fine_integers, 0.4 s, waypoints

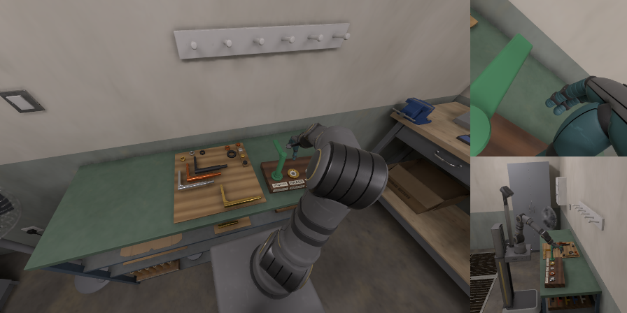R 445 -256 165, 0 -1 -100, 95 -30 1, 74, tips 13 -4 105, 18 82 106, 3 83 106. Base. Camera 16 138 688, 66 -18 -73, -26 -97 0
44505,-25560,16485,25239,18469,-78,7376,1274,-401,10473,1823,8218,10559,303,8253,10558,0,0,0

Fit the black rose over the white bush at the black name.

51097,-22134,24386,25723,17851,-145,7444,1280,-404,10471,1818,8237,10555,308,8272,10558,4,-6,1
